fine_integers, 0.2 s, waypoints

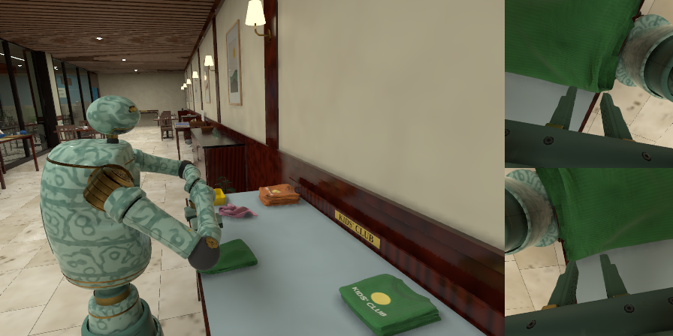R 363 -84 111, 5 -1 -100, 100 4 5, 32. L 358 47 112, 6 1 -100, -100 -4 -6, 34. Base. Camera 168 -1108 659, 34 91 -23, 94 -35 -3
36273,-8410,11066,21450,22358,482,3153,35817,4723,11163,-22286,21494,-536,3385,0,0,0

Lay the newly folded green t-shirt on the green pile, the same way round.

38802,-8377,11317,21552,22458,273,3553,38374,4812,11409,-22470,21545,-334,3385,-4,-7,0
